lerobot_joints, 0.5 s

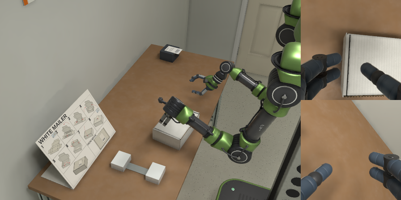R joints 19 -14 120 30 -86 8, 527 -274 919, 89 -1 -45, 36 -59 72, 50, tips 0 -34 145, 12 33 146, -12 33 147. L joints 2 8 113 53 -101 91, 556 125 977, 38 -20 -90, -18 -97 14, 26, tips 0 22 145, 12 -21 146, -12 -21 147. Torso joints 646. Base. Camera 175 1236 2063, 30 -71 -63, -92 -39 0
{"right_j1.pos": 18.7, "right_j2.pos": -13.8, "right_j3.pos": 119.6, "right_j4.pos": 29.8, "right_j5.pos": -85.6, "right_j6.pos": 8.5, "right_grip.pos": 40, "right_thumb_x.pos": 0.0, "right_thumb_y.pos": -34.4, "right_thumb_z.pos": 145.2, "right_index_x.pos": 11.5, "right_index_y.pos": 32.6, "right_index_z.pos": 146.5, "right_middle_x.pos": -11.5, "right_middle_y.pos": 32.9, "right_middle_z.pos": 146.5, "left_j1.pos": 2.5, "left_j2.pos": 8.2, "left_j3.pos": 113.4, "left_j4.pos": 53.2, "left_j5.pos": -101.0, "left_j6.pos": 90.9, "left_grip.pos": 21, "left_thumb_x.pos": 0.0, "left_thumb_y.pos": 22.1, "left_thumb_z.pos": 145.2, "left_index_x.pos": 11.5, "left_index_y.pos": -21.1, "left_index_z.pos": 146.4, "left_middle_x.pos": -11.5, "left_middle_y.pos": -21.2, "left_middle_z.pos": 146.6, "t1.pos": 645.9, "forward.pos": 0.0, "left.pos": 0.0, "turn_left.pos": 0.0}

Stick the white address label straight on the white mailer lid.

{"right_j1.pos": 28.8, "right_j2.pos": -0.5, "right_j3.pos": 104.9, "right_j4.pos": 31.4, "right_j5.pos": -87.8, "right_j6.pos": -4.4, "right_grip.pos": 40, "right_thumb_x.pos": 0.0, "right_thumb_y.pos": -34.3, "right_thumb_z.pos": 144.9, "right_index_x.pos": 11.5, "right_index_y.pos": 32.5, "right_index_z.pos": 146.5, "right_middle_x.pos": -11.5, "right_middle_y.pos": 32.9, "right_middle_z.pos": 146.6, "left_j1.pos": 2.4, "left_j2.pos": 8.2, "left_j3.pos": 113.5, "left_j4.pos": 53.2, "left_j5.pos": -101.0, "left_j6.pos": 90.9, "left_grip.pos": 21, "left_thumb_x.pos": 0.0, "left_thumb_y.pos": 22.8, "left_thumb_z.pos": 144.8, "left_index_x.pos": 11.5, "left_index_y.pos": -21.5, "left_index_z.pos": 146.5, "left_middle_x.pos": -11.5, "left_middle_y.pos": -21.3, "left_middle_z.pos": 146.9, "t1.pos": 645.9, "forward.pos": -0.1, "left.pos": 0.0, "turn_left.pos": 0.0}
